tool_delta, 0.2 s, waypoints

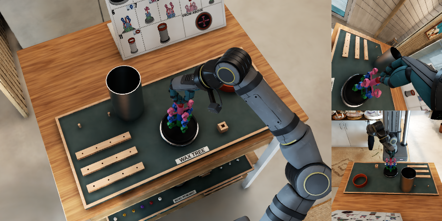R 38 767 444, 0 100 0, -93 0 36, 0, tips 13 35 104, 20 45 105, 5 46 105. Base. Camera 968, 0 88 47, 100 1 0

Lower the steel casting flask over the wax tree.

R500501500500500500502t500497501i501502501m500500500 B500500500
